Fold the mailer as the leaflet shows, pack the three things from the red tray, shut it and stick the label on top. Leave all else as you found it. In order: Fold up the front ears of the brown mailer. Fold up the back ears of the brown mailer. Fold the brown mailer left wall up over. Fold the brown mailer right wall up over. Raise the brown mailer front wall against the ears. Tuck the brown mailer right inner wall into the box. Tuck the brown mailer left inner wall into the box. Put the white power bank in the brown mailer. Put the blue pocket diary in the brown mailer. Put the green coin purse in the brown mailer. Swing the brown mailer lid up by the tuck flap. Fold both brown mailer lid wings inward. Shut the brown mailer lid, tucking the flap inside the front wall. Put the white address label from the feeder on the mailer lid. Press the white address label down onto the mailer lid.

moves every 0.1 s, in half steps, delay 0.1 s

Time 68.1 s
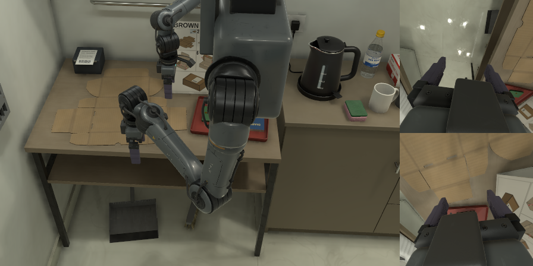C543 R476771609500600500504500600094e526674654 L455764515500600500504500600094e514739453

hold
L498500501
L490500502500502504500
L479500507499506512500
L466500511499508518500
L452500515500512524500
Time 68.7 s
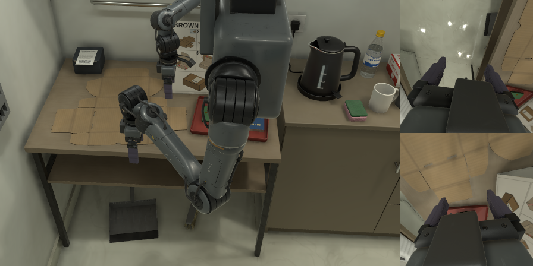C543 R476771609500600500504500600094e526674654 L453764516496600500506501600094e512739452

L441498521499516531500
L434496524499520536500
L427496527500524538500
L424496531502528539500
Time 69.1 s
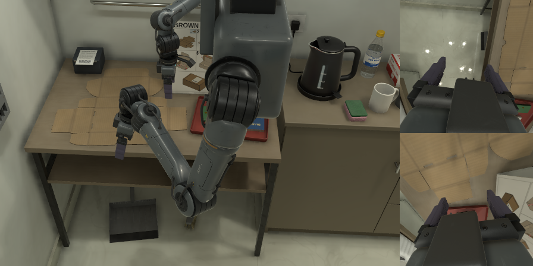C543 R476771609500600500504500600094e526674654 L440763520473596500517504598094e501737447

L425496533502534539500
L427500529502538537500
L431506523500540533500e425456451
L435516512498540529500e418444447
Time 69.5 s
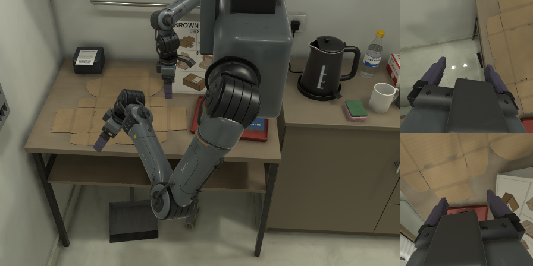C543 R476771609500600500504500600094e526674654 L424763527448585511539512591094e486731438

L438524495497542521500e424436445
L445532477494542511500e432432443
L450538453493538503500e438426443
L451542428489532496500e445420442
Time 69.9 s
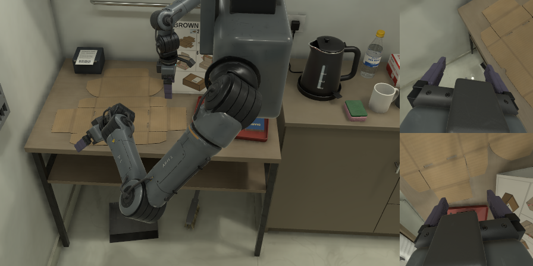C543 R476771609500600500504500600094e526673654 L410768527440576526562523575094e469717427

L453540403486526489500e454414442
L456534381484520485500e462414447
L460526366484514479500e471414447
L466516355486506475500e479416450
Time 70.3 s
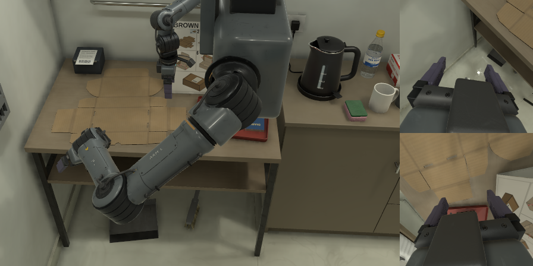C543 R476771609500600500504500600094e526673654 L400776506451582530578525558094e459699414

L473502350487498473500e487420453
L482492352487492473500e492426459
L488484360490488474500e498434463
L496480372492486477500e503442468
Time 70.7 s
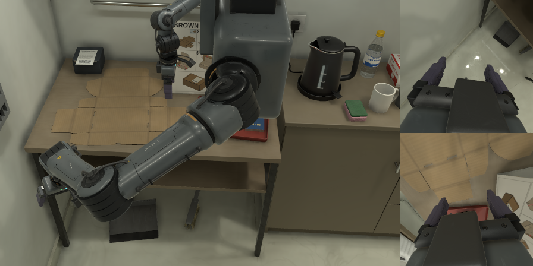C543 R476771609500600500504500600094e526673654 L394778473468592521582515556094e456681403

L501476387494484478500e508448470
L505474405495484480500e509456476
L506476422497486484500e509466481
L505480440499488487500e507474486
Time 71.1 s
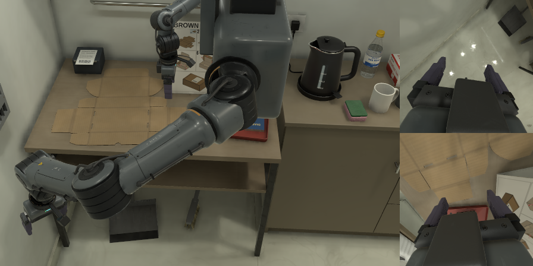C543 R476771608500600500504500600094e526673654 L393772447482597514576505565094e457669396

L506486460498492492500e503482492
L503492479498496496500
L501498493499498498500
hold
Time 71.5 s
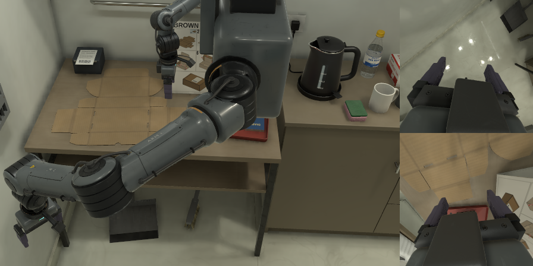C543 R476771609500600500504500600094e526673654 L395769437487598512572500570094e458665394

hold
hold
R498502466500478500460 L500502500500500500460
R493502433500456500460e477578478 L499504498500500500460
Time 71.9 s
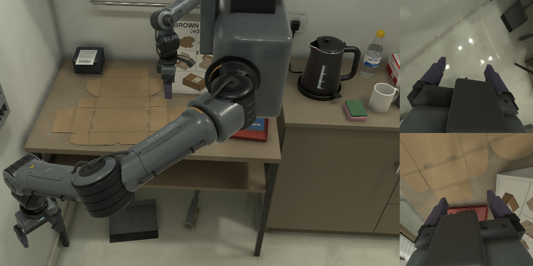C543 R476771608500600500501500600094e526674654 L395769437488598512571500570094e458665394

R490502416500450500460e456576472 L497502493500500500460
R489502419500450500500e439554473 L496502495
R490502425500450500500e426528477 L496502500
R493502433500454500460e418508480 L497504499500500500460
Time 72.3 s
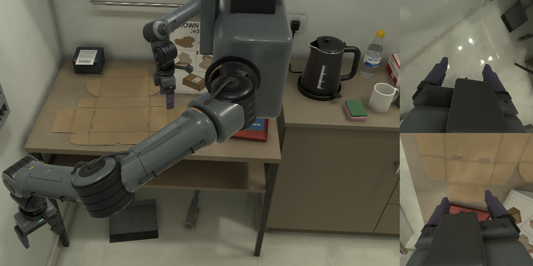C543 R474772590500600500464500593077e517688648 L394770436488598512571500570077e458666394

R495500456500470500460e442500485 L498502496500500500460
R499500483499488498460e475496494 L501500497500500500460
R503500497499498498460e495498498 L501500502500500500460
R501500502500500500460 L501502502
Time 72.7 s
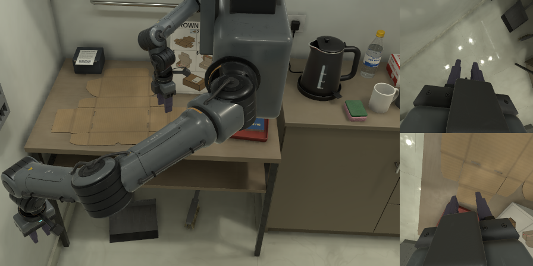C543 R473772582500600500447500585036e505689645 L394770436488598512571500570020e458666394

R500500500500500500471
hold
hold
hold
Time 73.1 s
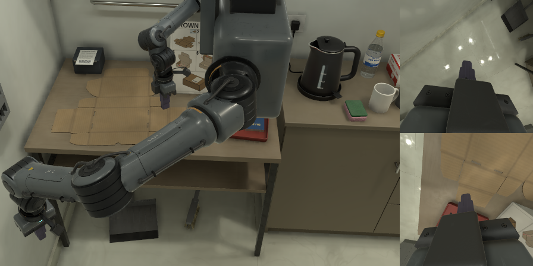C543 R473772582500600500447500585000e505689645 L394770436488598512571500570000e458666394

B500500499
B500499492
B500497481
B500494469
B500492458
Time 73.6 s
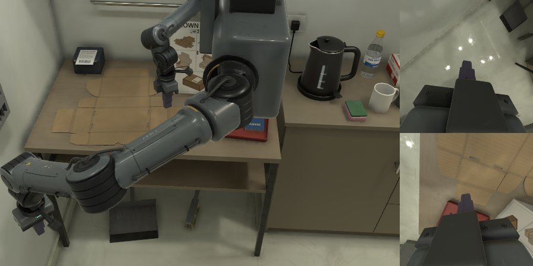C543 R476772585500600500450500587000e509689647 L391770442488598513574500567000e455666397

B501491448
B501490440
B501488433
B502487429
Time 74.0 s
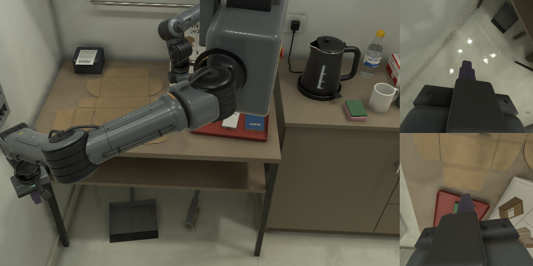C543 R490772599500600500466500594000e531689653 L382770472491598515584500554000e439666415

B503487426
B503488425
B503488426
B503488429
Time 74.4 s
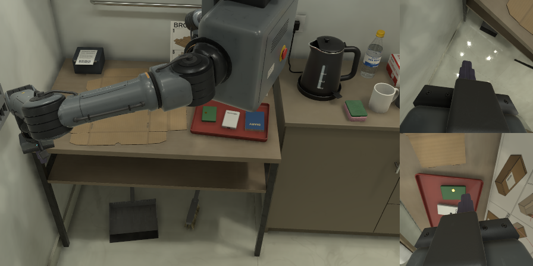C543 R511772613500600500488500599000e563689656 L377770515494598516595500533000e419666446

B503488434
B502489441
B502491449
B502493458
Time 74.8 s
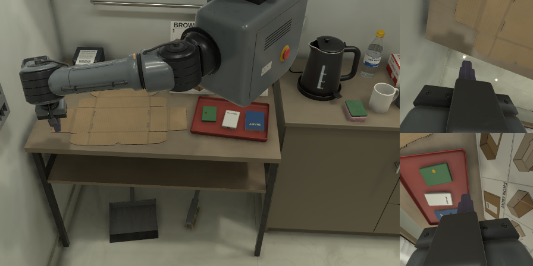C543 R531772621500600500508500600000e592689653 L380770552498598517599500513000e408666476

B501495468
B501497480
B501499491
hold
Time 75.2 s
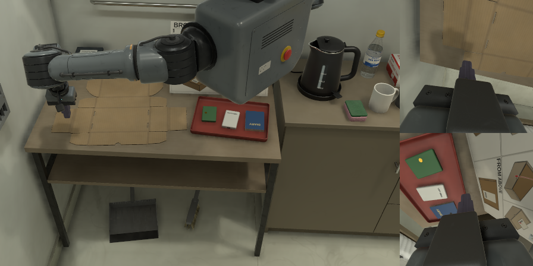C543 R541772623500600500517500599000e606689649 L384770567499599517600500505000e404666492

hold
R500500500
hold
hold
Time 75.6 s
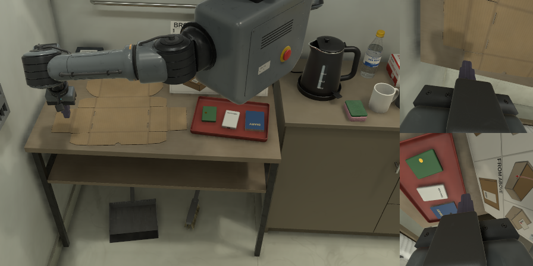C543 R540772623500600500517500599000e606689649 L384770567499598517600500505000e404666493

hold
R470502474500476500500e454502519 L489508494
R443502449500452500500e403504534 L475514489
R428502439500444500500e376502533 L470520487
R426502435500440500500e368502524 L475526489500498500500
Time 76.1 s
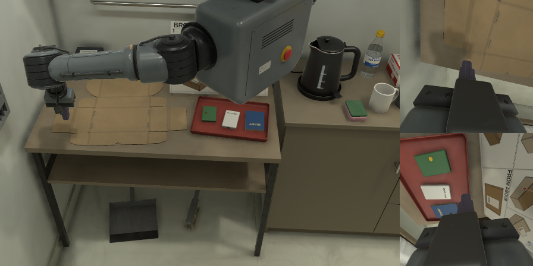C543 R534772618500600500498500600000e596690653 L382772565499599517600500505000e404666493

R428502434500436500500e360498512 L488536492
R429504432500436500500e358488502 L495540498
R425502433500436500500e355476492 L498540501
R425502433500438500500e357466480 L500538500
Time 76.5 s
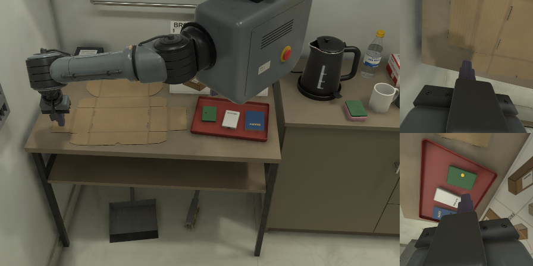C543 R518773603500600500452500588000e565689656 L378779564499599517600500506000e405670495

R425502433500438500500e358454469 L502536499
R427502432497438499500e363444455 L500534500
R425502433497436499500e376448445 L500532500
R425502433500436500500e396470436 L501528502
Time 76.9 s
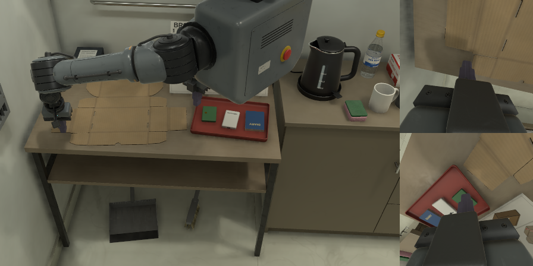C543 R501773588500600500416500555000e533679649 L378788564499599517600500506000e406675498

R427502432500438500500e416490433 L500522500
R427506432498438501500e431500432 L501514497
R443530447498452501500e451512441 L500510500
R466564469500472500500e477540455 L501508502
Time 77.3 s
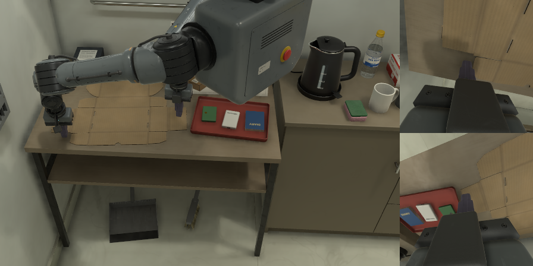C543 R484774573500600500400500509000e512675634 L378793564499599517600500506000e407678500

R485580487501486502500e500558471 L503510501
R498578496e509554481 L502510499
R502560499e508536488 L500510500
R501538502 L498508501
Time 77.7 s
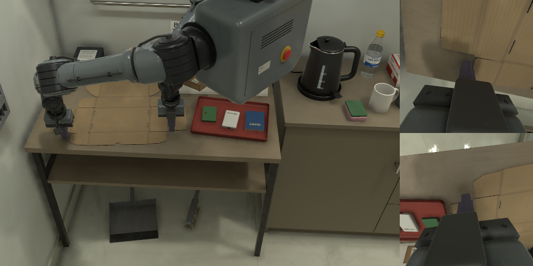C543 R480790569500600500400500494000e510685626 L378795564499599517600500506000e408679501

R499524503 L500508500
R501522502 L500508500
R502516499 L500506500
hold
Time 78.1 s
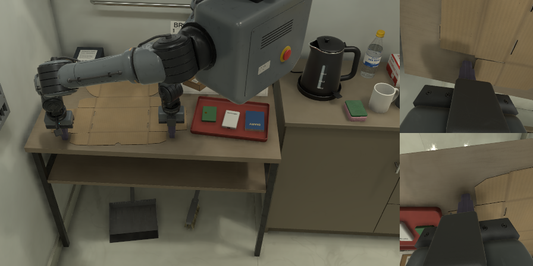C543 R480797569500600500400500495000e511689624 L378796564499599517600500506000e408680502

hold
R493504494 L508504498
R485500491 L514500496
R478500490 L518500496
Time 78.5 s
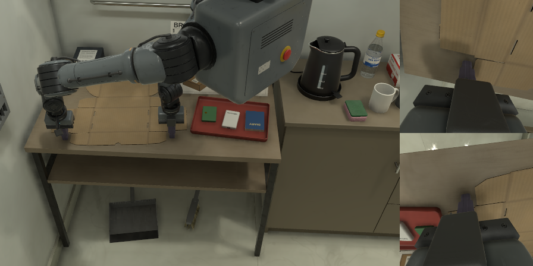C543 R479797569500600500400500495000e511689624 L379796564499599517600500506000e408680502

R484500494 L512500497
R482500489500502500500 L501498497500504500500
R481500478500504500500 L487498495500506500500
R477500464499506503500 L484500483
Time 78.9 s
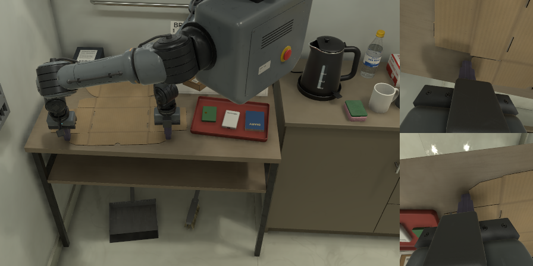C543 R476797567501600501400501496000e509689621 L380796563499599517600500504000e408680500

R480500456 L487500471
R489500461498498501500 L498500457
R498500472500494500500 L508500450501494497500
R505500497500484500500 L517502446501482497500
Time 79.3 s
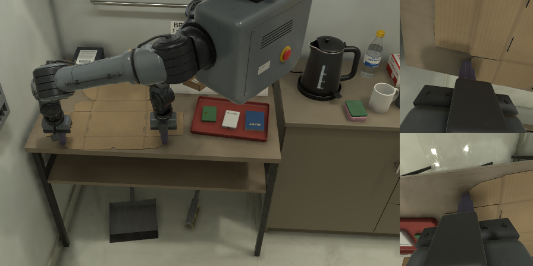C543 R473797560501600500400501496000e506691615 L377796556499599517600501504000e407679496

R511500528498472501500 L527502439500472500500
R514500555499466503500e511472543 L542502443499468498500e501490431
R516500568501466502500 L551500452501466497500e503490439
R517500571501468502500 L557500465501468497500
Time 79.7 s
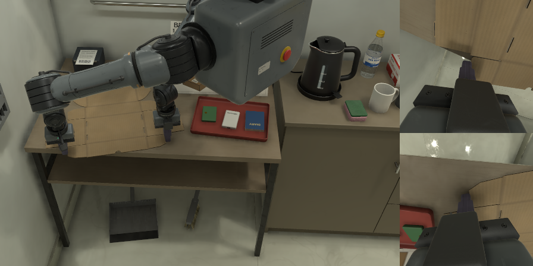C543 R476797566500600500403500475000e507688619 L383796543495599516597501525000e407678482

R521500565501472502500 L561502474501472497500
R522500558500476500500 L560502483501476497500
R521500550500480500500 L557500489501480497500
R518500544501484502500 L551500496499484498500
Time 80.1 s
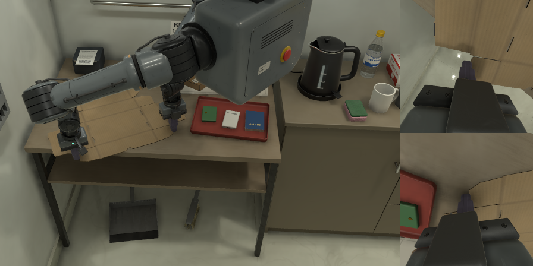C543 R481797580501600500410501455000e511683629 L395796538491598516590501544000e408677472

R514500535501488502500 L542500500499486498500
R508500523500492500500 L528500503
hold
hold
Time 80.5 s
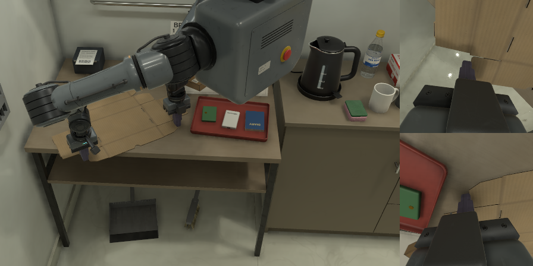C543 R484797586501600500414501448000e515680634 L401796537490599514586501551000e409678470

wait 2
R497498497
R497492497 L503494503
R496486495 L505486502
R494478496 L506480504
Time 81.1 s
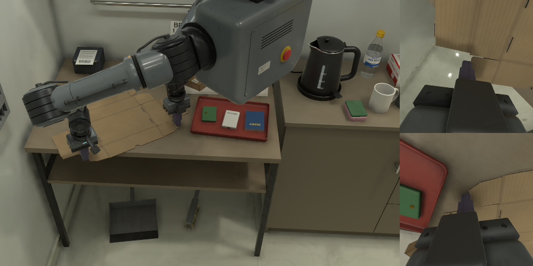C543 R484796586501600501414501448000e515680634 L402795537491599514586501551000e409678470

R491474495497500503500 L509476505
R488470492496500506500 L512472508504500494500
R484466490493502510500e508476516 L516468510508502488500
R478466486491502513500e511476519 L519468513509504487500
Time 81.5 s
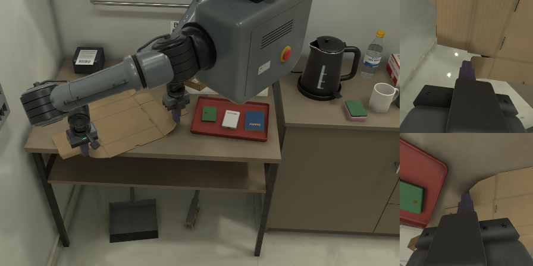C543 R483790585499600499414498448000e515677636 L403789538493599516586498551000e409676468

R482474489491500515500 L518476511508502488500
R505498502 L497500497505502491500
R529524515 L472526482
R527542516 L474544486e500510509
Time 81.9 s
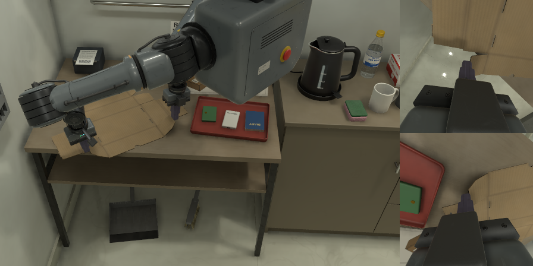C543 R482788585491599495415490449000e518674640 L403787538500598520586490549000e409674465

R509546505 L492548497e499518518
R494526496497500503500 L507526506503500497500e501514511
R484500490496500506500 L514500507504500494500
R482480490495500509500 L516480510504502494500
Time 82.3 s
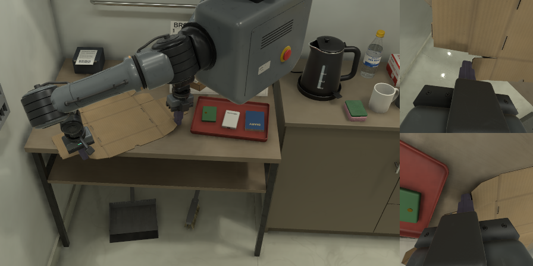C543 R484795586490599494415488449000e521679641 L402794537502598521586487549000e409677467

R477466489495500509500 L519468513506502493500
R471462485495502509500 L530464517505502491500
R464464479493502510500 L536466521504502489500
R457470474493500510500 L542472525507504490500
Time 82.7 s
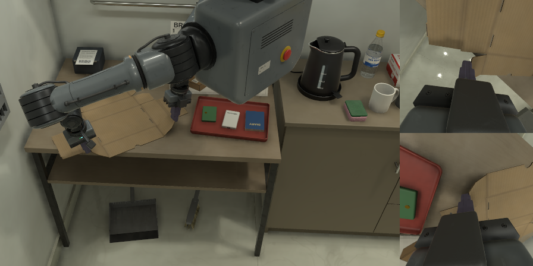C543 R480788583484598490416482449000e522676642 L406787540507597524586482548000e410674465

R460478475495500509500 L541478523507504490500
R457486474491500515500e497498499 L541486523509504485500
R455496474490500520500 L543496526511504482500
R458508475493500514500 L547508529508502488500e497508517
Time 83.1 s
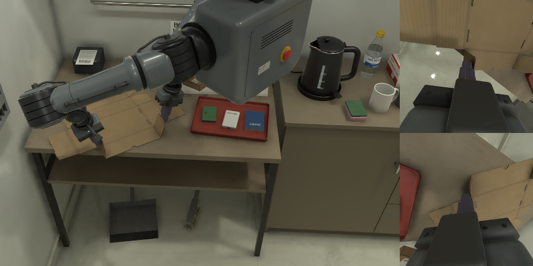C543 R470784578475596485418470450000e521675642 L415783545517594530585471545000e410674464

R458520475 L543518526
R460530476502500495500 L537528523496498506500
R467536480508500488500 L531534519492498512500
R478534486508502488500 L524534513492498512500
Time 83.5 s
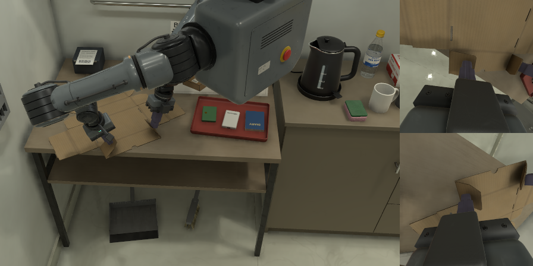C543 R461789572474595484419470451000e516680636 L424788551517594530584471545000e409677469

R487530491508502488500 L515532509494498511500
R494524496506500489500 L509526505493498510500
R499510498505500491500 L503510501494498507500
R507466506506500493500 L494468496496498506500
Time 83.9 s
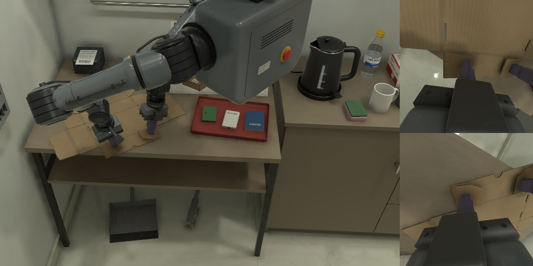C543 R458795571483598489416480450000e509683626 L427793553509596525586480547000e409682476

R514426516506500493500e494444520 L482428495497498508500
R511418533506500493500 L462418504495498509500
R509430553505500491500 L448430515493498510500
R507456576506500489500 L433458531493498510500e488474532
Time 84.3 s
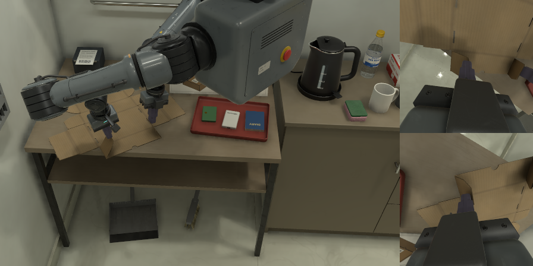C543 R461780576488599493415486449000e508674629 L421779553502598522586487549000e408676473

R501484594506500489500 L419486544493498510500e489486553
R498506600505500491500 L413504549494498507500e493498561
R498518600504500494500 L413516551496498506500e496504563
R498528596504500494500 L419528548496498506500
